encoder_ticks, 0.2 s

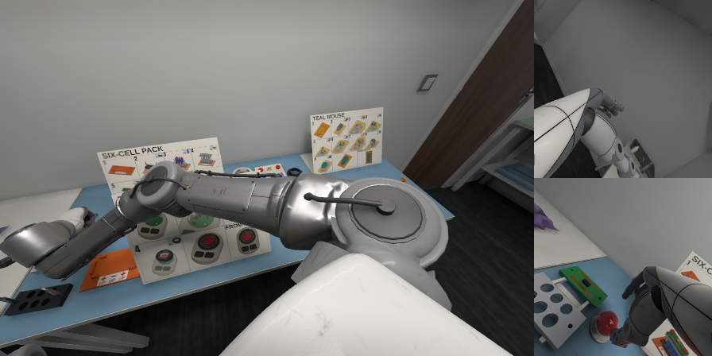R joints 83 -1 -100 52 40 -72 109, 777 137 80, 24 -9 -97, 92 -28 26, 39, tips 12 13 134, 17 88 135, 7 47 80, -11 43 71. L joints 48 11 2 142 -67 -108 84, 458 417 512, 91 42 -9, 42 -91 0, 104, tips 9 10 133, 25 -112 135, 6 -113 135, -11 -113 131. Torso joints 735. Base. Head -46 43. Camera 114 -57 638, 50 -52 -69, -72 -70 0
2991,2036,908,2643,2499,1229,3288,39,12,13,134,17,88,135,7,47,80,-11,43,71,2590,2173,2066,3658,1289,819,3008,104,9,10,133,25,-112,135,6,-113,135,-11,-113,131,735,0,0,2048,1527,2542

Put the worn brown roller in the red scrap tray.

2991,2036,909,2644,2500,1228,3287,39,13,13,134,17,89,135,7,47,80,-11,44,71,2590,2172,2066,3658,1288,819,3008,104,9,10,133,25,-112,135,6,-113,135,-11,-113,131,735,0,0,2048,1529,2542
